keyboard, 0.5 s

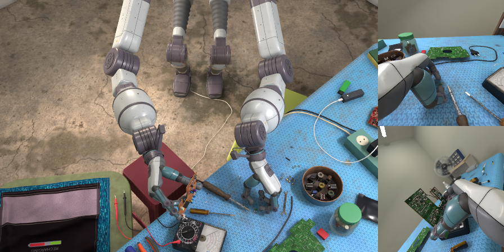R -5 1257 587, 83 19 -52, -50 -15 -85, 72, tips 20 -7 154, 22 120 155, 7 51 138. L 225 1388 623, -27 88 -40, -83 0 56, 9, tips 24 -37 133, 26 -80 135, 9 -54 93. Camera 1397, 0 83 56, 100 0 0

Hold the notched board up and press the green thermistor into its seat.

R> x15 L> d1 f2 s1 x1
